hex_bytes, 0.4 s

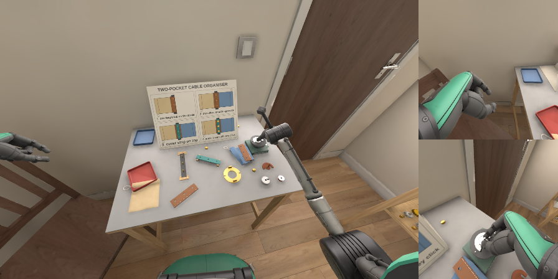R 253 474 478, -28 87 40, 84 2 54, 0, tips 14 33 125, 17 52 126, 6 43 69, -10 41 61, -21 40 55. L -509 344 270, 36 89 28, 56 3 -83, 11, tips 15 -28 125, 15 -65 126, 7 -44 74, -10 -40 66, -21 -39 59. Base. Camera 544, 1 71 70, 100 -1 0

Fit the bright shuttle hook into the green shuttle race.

800800800800800800E7E7FC7997F67EB8867FC8008008128037FD8147FA801816800800800800800800E23800800800800800800800800800800800800800800800800800800
